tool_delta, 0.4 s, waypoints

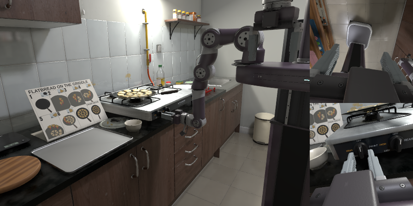R 48 404 1206, -80 0 60, 60 1 80, 30. L 324 39 596, 0 100 0, -68 0 74, 94. Base. Camera 464, -1 26 97, 100 4 0

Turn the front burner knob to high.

R500499525500500500500 L500500500 B500500500
